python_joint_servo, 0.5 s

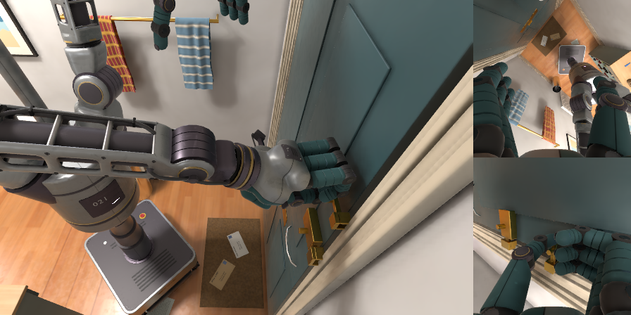R joints -14 47 29 81 -32 17 -7, 833 387 1566, 47 69 -54, 31 45 84, 0, tips 0 1 232, 37 18 173, 0 18 173, -37 18 173. L joints 43 -17 30 87 -11 103 73, 368 414 1789, 0 0 -100, 0 -100 0, 202, tips 0 120 232, 37 -117 234, 0 -117 234, -37 -117 234. Torso joints 385. Camera 918 -2 2092, -44 45 -77, 70 72 2
right.servo_j([-0.240, 0.824, 0.510, 1.407, -0.565, 0.299, -0.122])
right.gripper.move(0.000)
right.move_thumb(0.000, 0.001, 0.232)
right.move_index(0.037, 0.018, 0.173)
right.move_middle(0.000, 0.018, 0.173)
right.move_ring(-0.037, 0.018, 0.173)
left.servo_j([0.747, -0.298, 0.521, 1.511, -0.200, 1.802, 1.276])
left.gripper.move(0.202)
left.move_thumb(0.000, 0.120, 0.232)
left.move_index(0.037, -0.117, 0.234)
left.move_middle(0.000, -0.117, 0.234)
left.move_ring(-0.037, -0.117, 0.234)
torso.move(0.385)

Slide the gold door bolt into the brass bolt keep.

right.servo_j([-0.281, 0.762, 0.452, 1.481, -0.568, 0.261, -0.062])
right.move_thumb(0.000, -0.004, 0.234)
left.servo_j([0.748, -0.306, 0.509, 1.514, -0.197, 1.802, 1.264])
